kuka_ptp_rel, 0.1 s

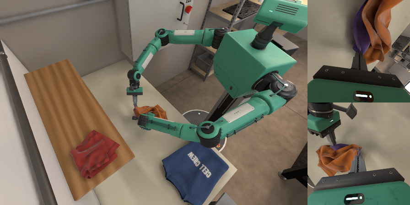R joints 79 35 -98 76 108 -48 -45, 711 -133 905, 14 52 -84, 97 -26 0, 3. L joints 75 11 -106 55 122 -71 -9, 619 0 825, -40 -34 -85, -57 -63 52, 2. Torso joints 699. Base. Camera 818 473 1776, -22 -54 -81, -95 31 5

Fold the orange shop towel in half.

R: GRIP(0.5)
L: PTP_REL {A1 1.85, A2 -0.07, A3 -1.80, A4 2.70, A5 -1.96, A6 1.73, A7 3.24}
L: GRIP(0.0)
